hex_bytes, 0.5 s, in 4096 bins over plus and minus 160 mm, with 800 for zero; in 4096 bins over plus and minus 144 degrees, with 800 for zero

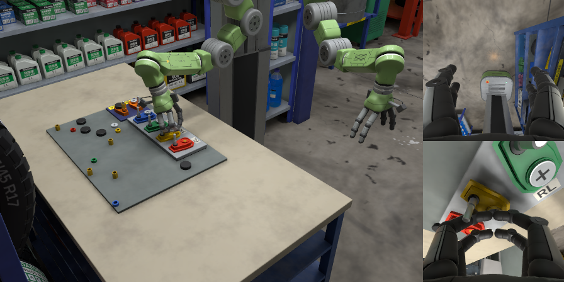R -139 774 1239, 30 95 -6, 16 1 99, 0, tips 18 -9 128, 18 7 128, -18 9 130, -18 -9 130. L 533 749 1176, 0 100 0, -86 0 -51, 126, tips 18 74 147, 18 -74 147, -18 -74 147, -18 74 147. Base. Camera 826, -1 55 83, 100 1 0

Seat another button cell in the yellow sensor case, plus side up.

81580E86A800800800EA18007E882C8008338218008008008008008007FE7F27FF800800800000800800800800800800800800800800800800800800800
